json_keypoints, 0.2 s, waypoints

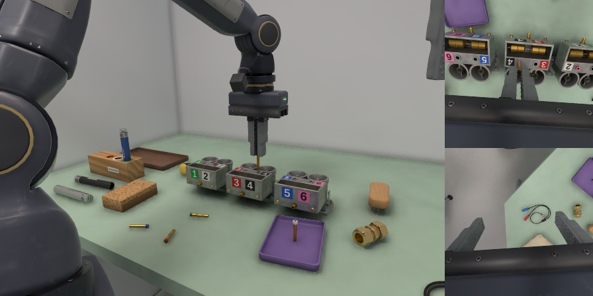R 439 -44 288, 0 0 -100, 0 100 0, 110. L 441 392 119, 0 0 -100, -65 76 0, 6. Camera 212 -166 294, 25 93 -27, 96 -27 -4
{"right": {"points": [439.3, -44.3, 407.6, 439.1, -109.5, 287.7, 439.0, 20.5, 287.5]}, "left": {"points": [441.0, 391.8, 238.9, 432.5, 401.7, 118.9, 449.4, 382.1, 118.9]}}

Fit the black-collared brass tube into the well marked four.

{"right": {"points": [439.3, -44.5, 407.6, 439.2, -109.6, 287.6, 439.1, 20.4, 287.5]}, "left": {"points": [440.9, 391.6, 233.9, 434.5, 399.4, 113.9, 447.5, 384.2, 113.9]}}
